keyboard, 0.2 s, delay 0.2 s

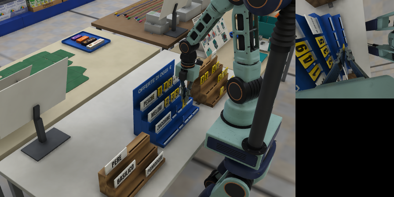R 186 885 1272, 1 100 1, 82 0 -57, 4. Base. Camera 1049, 0 57 82, 100 -1 0

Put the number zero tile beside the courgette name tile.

> a17 f10 s2 x4
